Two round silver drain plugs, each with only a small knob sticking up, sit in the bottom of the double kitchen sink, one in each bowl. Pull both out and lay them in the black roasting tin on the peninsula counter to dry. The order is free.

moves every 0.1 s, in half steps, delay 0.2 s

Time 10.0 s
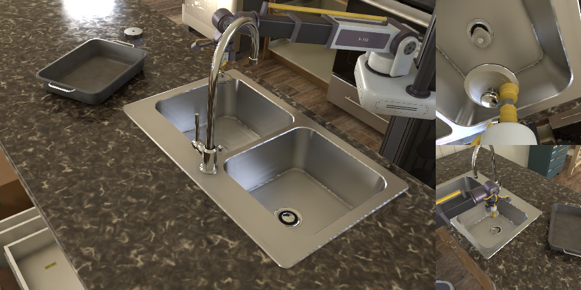C538 R512695601501600500465500594000e537652608

R393490550500512500500
R391490550500512500500
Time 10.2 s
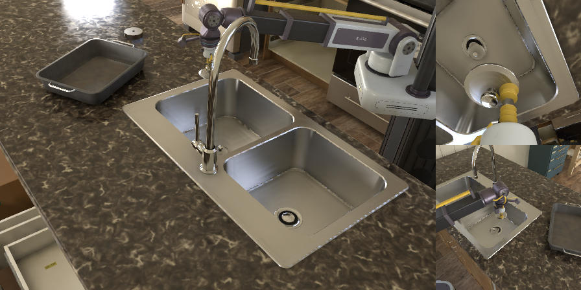C538 R501694606500600500469500595000e527651613

R391490550501512502500
R389490551501510502500
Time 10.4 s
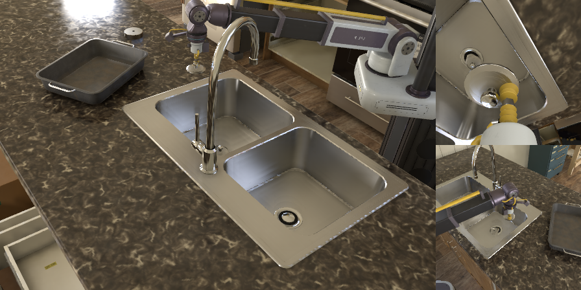C538 R490693611500600500473500596000e516650617

R392490552500510500500
R389490551500510500500
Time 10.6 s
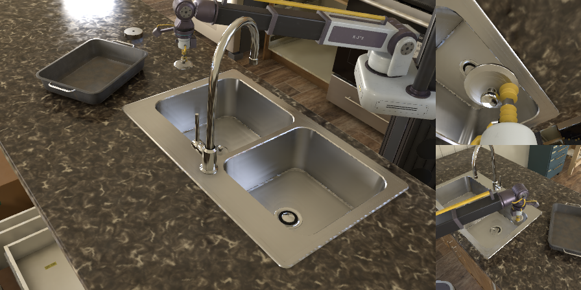C538 R479692616500600500477500597000e505648621

R389492551500510500500
R391494550500508500500
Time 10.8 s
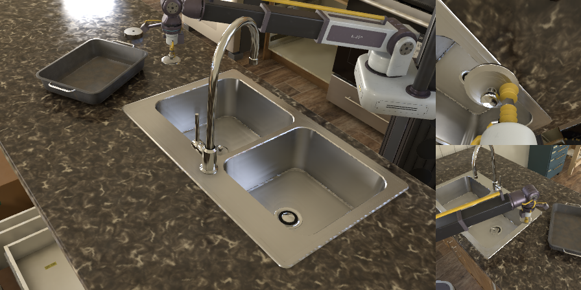C538 R468691622500600500480500598000e495647625

R391494550500508500500
R391498550501508502500
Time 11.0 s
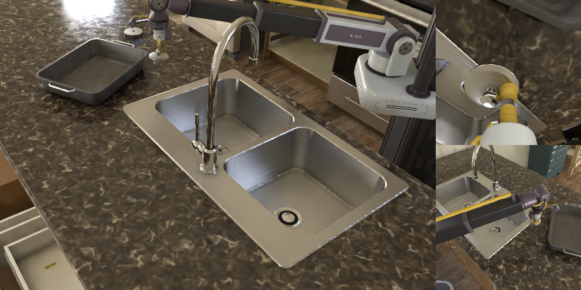C538 R457690627500600500484500599000e483646630

R393502550501508502500
R396508548500506500500
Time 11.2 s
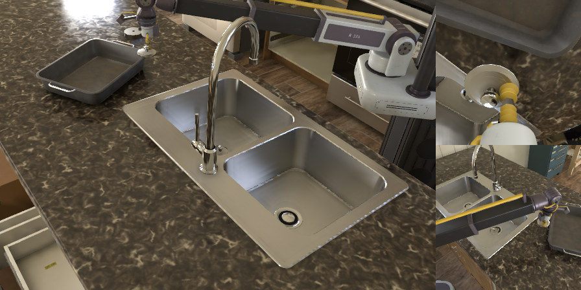C538 R446690632500600500486500599000e472646634

R404512545500506500500
R422518536
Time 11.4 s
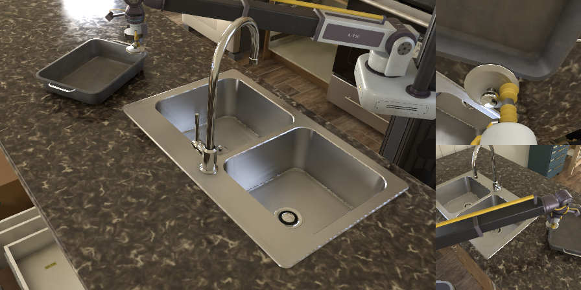C538 R435690636500600500489500599000e462646638

R442520528501504502500
R468516517
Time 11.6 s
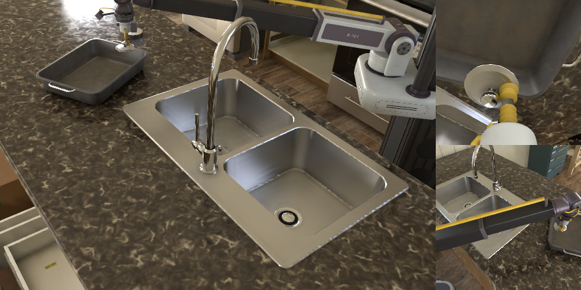C538 R426691641500600500491500600000e452647642

R488506507500502500500
hold
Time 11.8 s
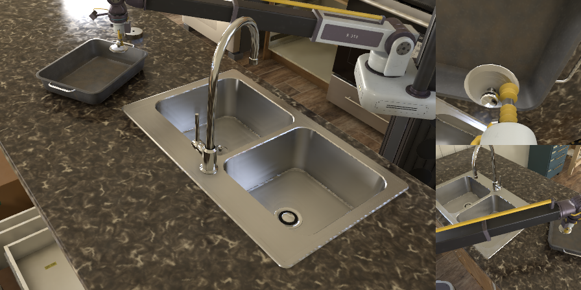C538 R420694643500600500492500600000e446649645

hold
hold
